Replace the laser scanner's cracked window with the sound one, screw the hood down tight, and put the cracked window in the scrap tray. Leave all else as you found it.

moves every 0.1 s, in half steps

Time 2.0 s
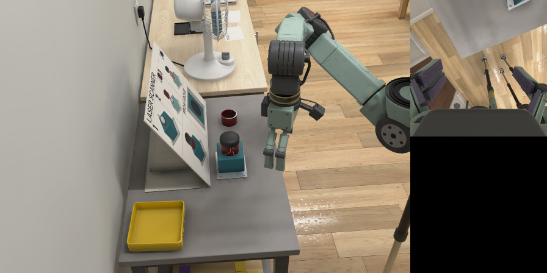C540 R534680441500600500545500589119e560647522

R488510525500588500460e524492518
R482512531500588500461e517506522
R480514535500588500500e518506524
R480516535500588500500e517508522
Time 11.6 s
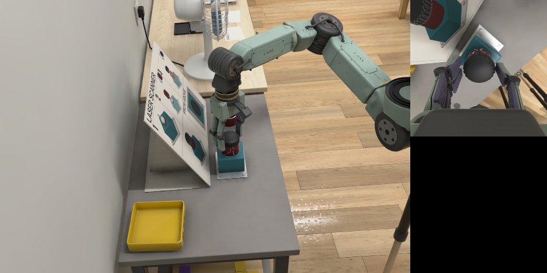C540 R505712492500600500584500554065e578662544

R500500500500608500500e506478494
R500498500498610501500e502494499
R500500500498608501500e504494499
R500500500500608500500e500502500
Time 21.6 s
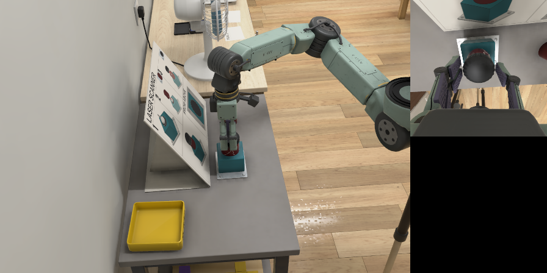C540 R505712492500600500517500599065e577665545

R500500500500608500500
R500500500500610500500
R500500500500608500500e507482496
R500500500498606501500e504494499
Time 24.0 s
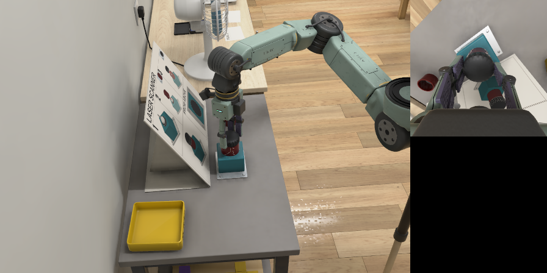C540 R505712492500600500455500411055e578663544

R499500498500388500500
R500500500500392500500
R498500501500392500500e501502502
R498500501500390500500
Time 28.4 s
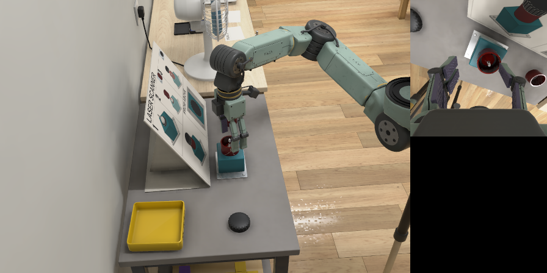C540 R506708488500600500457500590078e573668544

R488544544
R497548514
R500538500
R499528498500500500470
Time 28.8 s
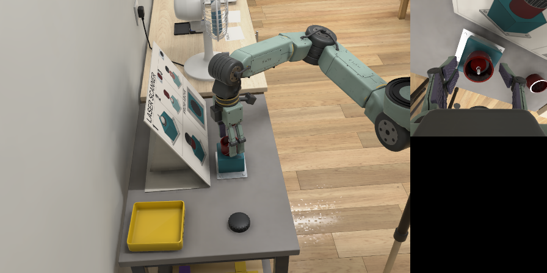C540 R505717492500600500457500590078e575673546

R500514500
R500506500
R500502500
hold
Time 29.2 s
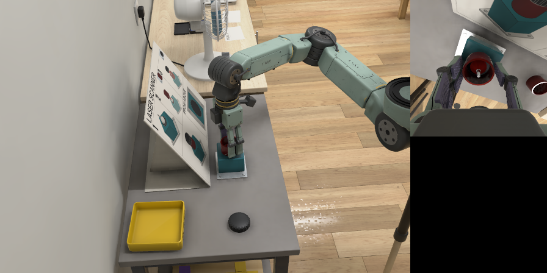C540 R505719492500600500457500590055e575674546

hold
hold
hold
R500500500500500500495
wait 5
R498500501
hold
R500500500
hold
R500498500
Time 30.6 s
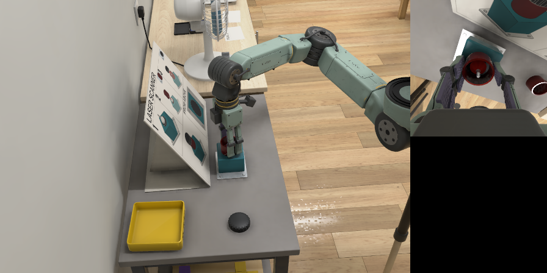C540 R505719492500600500457500590052e575674546

R500492500
R500482500
R500470500
R499458498500502500500
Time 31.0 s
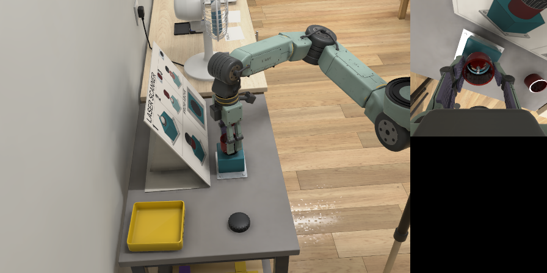C540 R505715492500600500457500590052e575673546

R492440484500504500500
R484434465
R469458436500502500500
R455492415500504500500
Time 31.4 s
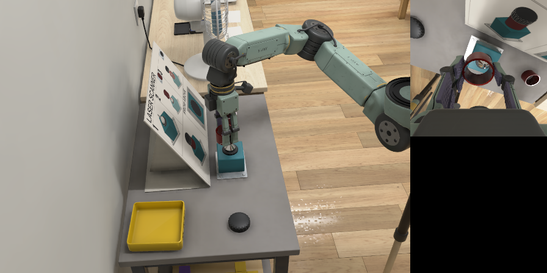C540 R501703484500600499459501591052e568666540

R445512407501504502500
R439516406501504502500
R436520411498504501500
R432524416498504501500
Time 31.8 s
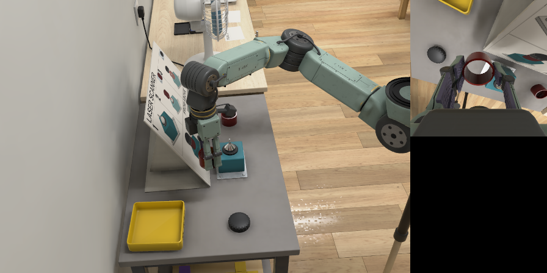C540 R488706464501600500462500593052e552665524

R429528422499504503500
R424530426499504503500
R417534430499504503500
R417536437
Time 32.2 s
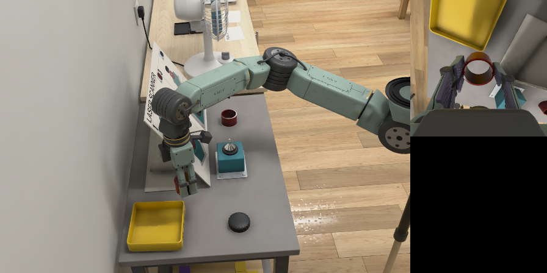C540 R472712447501600500465501594052e538668505

R417536445499504503500
R422536451
R438530462499504503500
R460520476501504504500
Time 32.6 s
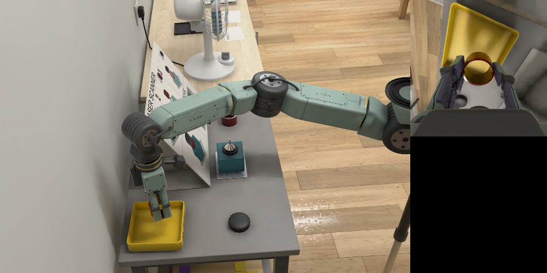C540 R456719436501600499468501595052e531673484

R477510491
R492504498501500502500
hold
hold
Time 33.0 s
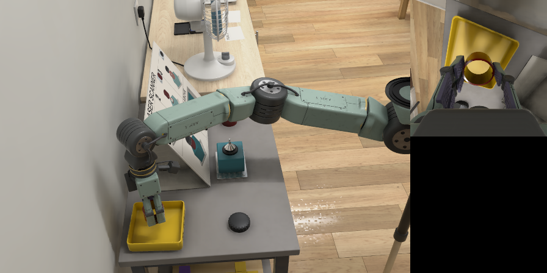C540 R453721434500600500468500595052e530673480

R498524501
R498546501
R498550501
R500540500
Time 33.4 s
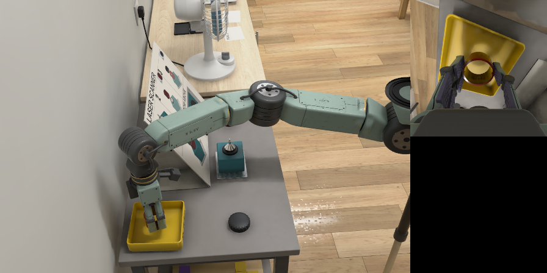C540 R453728435500600500468500595052e530677482

R502528499
R500522500
R500512500
R500506500500500500511
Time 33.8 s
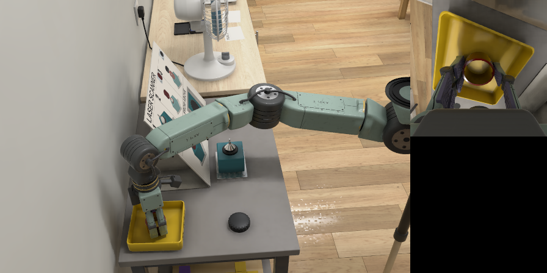C540 R453733434500600500468500595052e529680483

hold
hold
hold
hold
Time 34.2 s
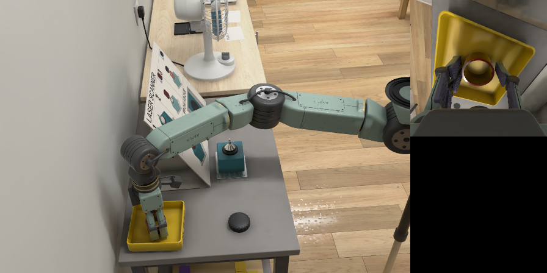C540 R453733435500600500468500595063e529680483

hold
R500480500
R501460502500500500514
R504446502
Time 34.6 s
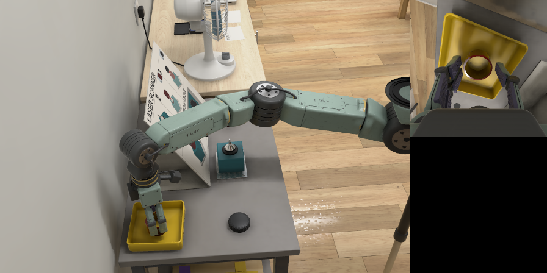C540 R453728435500600500468500595066e530678482

R512438504
R539436512500504500500
R568436527500506500500
R584446540500508500500
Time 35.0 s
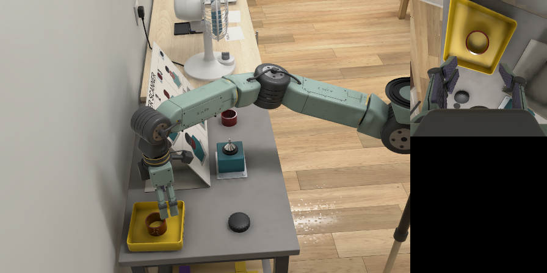C540 R464714439499600500471500596077e533670491

R585456549499510498500
R583466560499510496500
R575470573501510497500
R561480584499510498500
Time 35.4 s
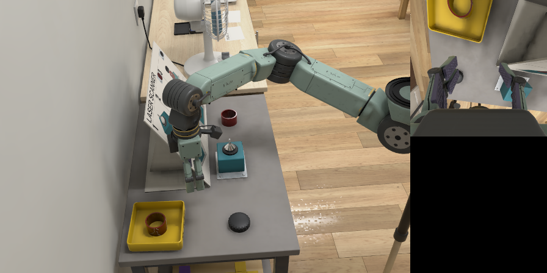C540 R481706453498600500479499598077e543665512

R549488595498510497500e558492579
R537496603499510496500e559494571
R528500606501510497500
R521506606501510497500
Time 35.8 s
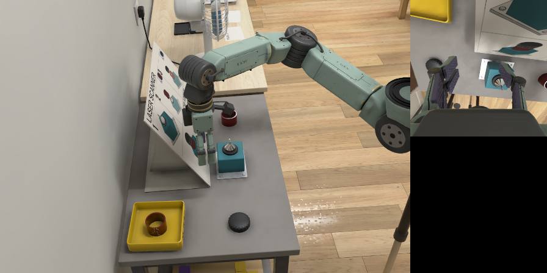C540 R488706475499600500486500599077e556664529

R521510606501508497500
R522512605502508499500
R522514605500510500500
R523520607500510500500
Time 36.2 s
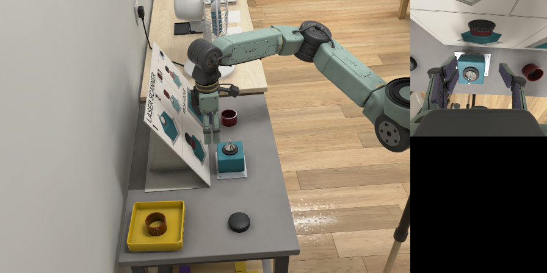C540 R493709499500600499493501600077e569667540

R525524599502510499500
R528528599502510499500
R528530599500510500500
R530534598500510500500
